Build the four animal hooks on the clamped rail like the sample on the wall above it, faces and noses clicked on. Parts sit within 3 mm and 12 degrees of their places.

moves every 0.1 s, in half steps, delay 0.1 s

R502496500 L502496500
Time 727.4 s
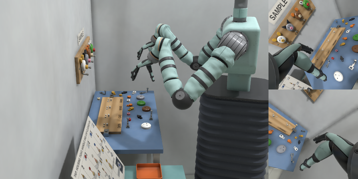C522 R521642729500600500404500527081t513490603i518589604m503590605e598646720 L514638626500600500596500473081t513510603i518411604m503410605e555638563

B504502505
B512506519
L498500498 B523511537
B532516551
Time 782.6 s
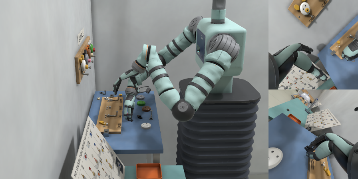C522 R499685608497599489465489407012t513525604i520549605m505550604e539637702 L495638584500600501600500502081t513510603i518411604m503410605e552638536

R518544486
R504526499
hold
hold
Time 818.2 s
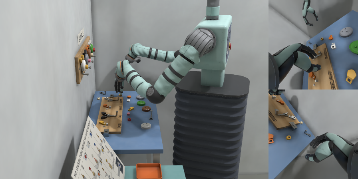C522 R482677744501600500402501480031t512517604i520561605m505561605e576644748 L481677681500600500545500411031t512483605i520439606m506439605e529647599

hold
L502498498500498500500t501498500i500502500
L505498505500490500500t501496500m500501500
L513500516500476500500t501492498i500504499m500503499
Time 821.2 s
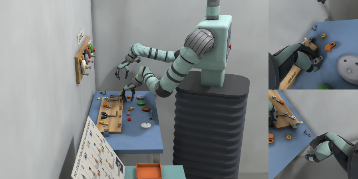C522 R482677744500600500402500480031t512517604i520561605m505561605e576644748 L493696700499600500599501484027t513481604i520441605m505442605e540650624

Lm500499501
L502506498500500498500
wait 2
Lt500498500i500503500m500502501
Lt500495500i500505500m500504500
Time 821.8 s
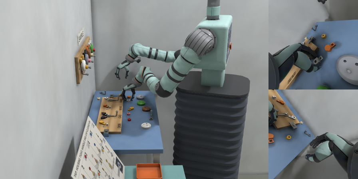C522 R482677744500600500402500480031t512517604i520561605m505561605e576644748 L493696700499600500599501485027t513480604i520441605m505441605e541650625

Li500505500
L502506498t500496500i500505500m500505500
Lt500496500i500504500m500504500
Lt500498499i500501499m500499500
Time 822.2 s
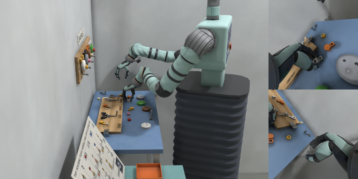C522 R482677744501600500402500480031t512517604i520561605m505561605e576644748 L493697700499600500599501484017t513477605i520446606m505447605e541650625

Lt500492498i499503499m500501499
Lt501486496i499505498m500503498
Li499506498m500504498
Lt501486496i499508498m500506498
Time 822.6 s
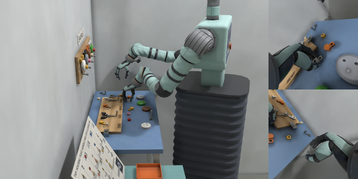C522 R482677744500600500402500480031t512517604i520561605m505561605e576644748 L493697700500600500599500485015t513475604i520447605m505447604e541650625

hold
hold
hold
Lt499498500i499507498
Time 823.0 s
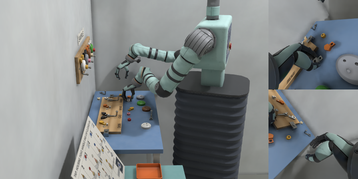C522 R482677744501600500402500480031t512517604i520561605m505561605e576644748 L493697700500600500599500485015t513475604i520447605m506447604e541650625

Lt499497500
Lt500495500
Lt500493499
Lt501490499
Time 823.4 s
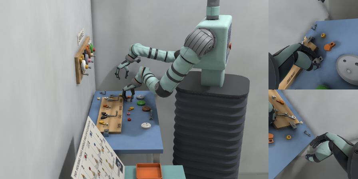C522 R482677744501600500402500480031t512517604i520561605m505561605e576644748 L493697700500600500599500485016t512478605i520450605m505449604e541650625

Lt502487498
hold
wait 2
L502478498
L497454496500502500500
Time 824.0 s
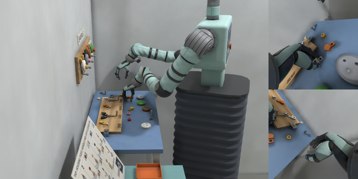C522 R482677744500600500402500480031t512517604i520561605m505561605e576644748 L493697700500600500599500485015t512477606i520449605m505449604e541650625

L476430491500514500500e473488485
L451420481500528500500e445478470
L421442471500544498500e421462453
L394476462499558496500e404440440
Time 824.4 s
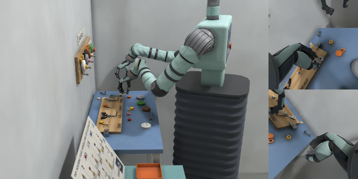C522 R482677744500600500402500480031t512517604i520561605m505561605e576644748 L483682696501600499594499465015t512477606i520449605m505449604e530646618

L385500458499562496500e412430446
L394516460500556498500
L427526472502538500500
L464530485502518502500
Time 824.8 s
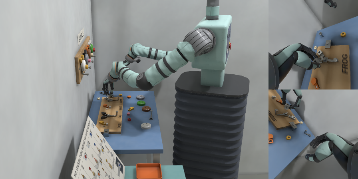C522 R482677744501600500402501480031t512517604i520561605m505561605e577644748 L462684689502600498574497433015t512477606i520449605m505449604e518635611

L489520494502508502500
hold
L502498498500500500500
hold
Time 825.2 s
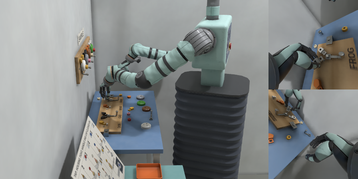C522 R482677744500600500402500480031t512517604i520561605m505561605e577644748 L460688688501600499570498429015t512477606i520449605m505449604e516633611

L502498498
L500502498500500498500
L500508500497502496500
L502510500
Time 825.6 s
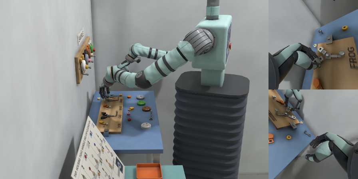C522 R482677744501600500402501480031t512517604i520561605m505561605e577644748 L459689688503600498570497429015t512477606i520449605m505449604e516633612

L502508500
L502510498
L502510498
L502506498
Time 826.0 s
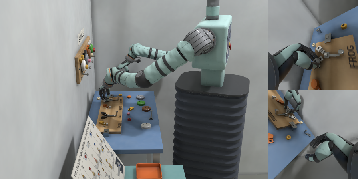C522 R482677744501600500402500480031t512517604i520561605m505561605e577644748 L459692688503600497570496428015t512477606i520449605m505448604e516633614

L502504498
hold
hold
L502498498500498500500t500498499i499504499m500503499
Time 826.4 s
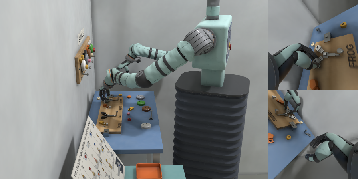C522 R482677744500600500402500480031t512517604i520561605m505561605e577644748 L459693688503600497570496428015t512477606i520449605m506448604e517633614

Lt500499500i500501500m500501500
Lt501500500i500499500m500499500
Lt500501500i500498500m500498500
Li500498500m500498500
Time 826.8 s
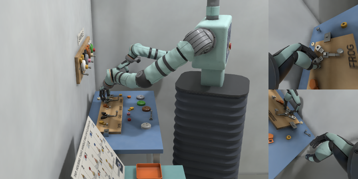C522 R482677744501600500402500480031t512517604i520561605m505561605e577644748 L459693688503600497570496429019t513479606i520447605m506447604e517633614

R506496499 L502492500t500502500i500497500m500497500
R523496502500506500500 L502480500t500506499i500495500m500494500
R544496503500514500500 L506466501t500509499i500489500m500489501
R579498507500522500500 L526448515500490500500t500506499i500492500
R612498510500530500500 L548438533500478502500t500502499m500496500
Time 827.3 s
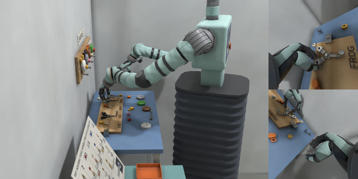C522 R487677745500600500401500485031t512517604i520561605m505561605e581646748 L459690688503600497570496429030t512484605i520442605m506441605e516633613

R629498513500536500500 L571454549501468504500
R633498512500538500500e615540475 L588476562503460504500i500499500
R629498513500538500500 L593492569502456502500t500499500
R619500513500536498500 L593502567500456502500m500500501
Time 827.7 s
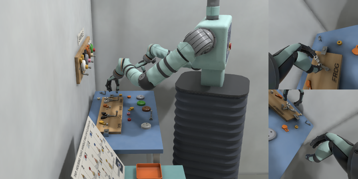C522 R513677747499600500401499511031t512517604i520561605m505561605e606656746 L473681699502600499585498447036t512486605i520437605m506437605e521638618

R589500508502528498500 L584518563501460504500e556512576
R558498505502518498500 L572534553501466504500e535496564
R527498501 L545538532500480502500e512488540
L516532509500492500500e495488515
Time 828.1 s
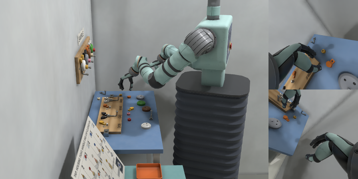C522 R533677750499600500405499531031t512517604i520561605m505561605e624659740 L492685713500600500597500475036t513485605i520436605m506436606e532641633

R501498496 L504516499e493492504
L501504496
hold
hold
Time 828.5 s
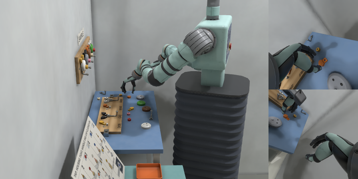C522 R534677750500600500405500532031t512517604i520561605m505561605e625659739 L493690714500600500598500478036t513485605i520436605m506436606e531639635

hold
hold
R498496498
R498496498
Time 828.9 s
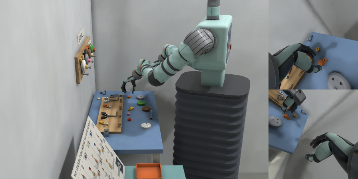C522 R534677750500600500405500532031t512517604i520561605m505561605e625659739 L494690714500600500598500478036t513485605i520436605m506436606e531639635

hold
hold
L502514500t500497500i500503500m500504500e495492503
L502532500t500491500i500508500m500509500e491488506
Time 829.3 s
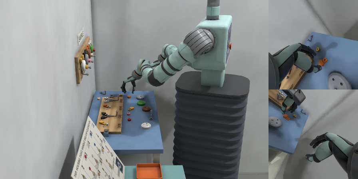C522 R534677750500600500405500532031t512517604i520561605m505561605e625659740 L494690714501600500598499478036t513485605i520436605m506437606e531639635

L502532498t500488500i500512500m500511500e493488506
L500522498t500496499i499501500m500502499e495492505
L499510496t501492498i499503499m499504498e495492503
R502498498 L501504496i499502499m499504498e494494501
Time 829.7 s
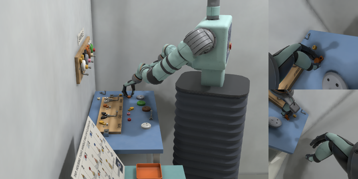C522 R534677750500600500405500532031t512517604i520561605m505561605e625659740 L494697714500600500598500478020t513477604i520444605m506444605e530637637

Lm500505499e496494501
Lt500493498i500504499m500505499
Lt500492498i500504499
Lt500491497i500505499m500506498
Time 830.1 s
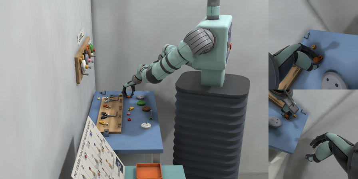C522 R534677750500600500405500532031t512517604i520561605m505561605e625659740 L494697714500600500598500478017t513475604i520445605m505446605e529636637

Lt499500501
Li499504499
Lt499499501
Lt499495501
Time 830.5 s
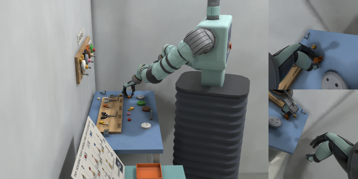C522 R534677750500600500405500532031t512517604i520561605m505561605e625659740 L494697714500600500598500478017t512478605i520448604m505448604e529636637

Lt500492499m500503499
Lt501488498i500501500
hold
hold
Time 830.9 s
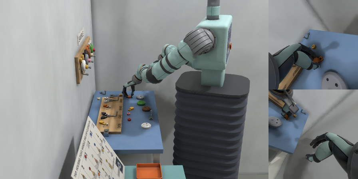C522 R534677750500600500405500532031t512517604i520561605m505561605e625659740 L494697714501600500598499478017t512477606i519448604m505448605e529636637

hold
hold
L502478498
L499456496
L490432480500506500500
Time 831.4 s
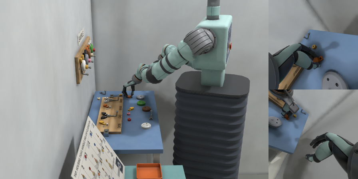C522 R534677750500600500405500532031t512517604i520561605m505561605e625659740 L494694714501600500598500478016t512476606i520447605m506447605e528636635

L475420458500512500500
L455440428500518500500e450492414
L439470402500524500500e445486391
L433488389500528500500e453482381
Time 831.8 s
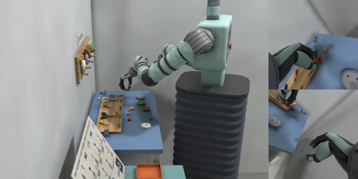C522 R534677750500600500405500532031t512517604i520561605m505561605e625659740 L488682705500600500595500470016t512476606i520447605m506447605e521635623

L432496387500528498500e464474383
L430498388500528498500
L431500390500528500500
L436510395500526500500
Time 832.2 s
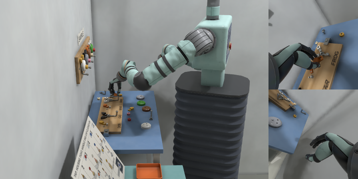C522 R533677750500600500405500532031t512517604i520561605m505561605e625659740 L473681682500600500587500450016t512476606i520447605m506447605e513630598

L445522407500524500500
L461530438500516500500
L482532469500508500500
L496520489
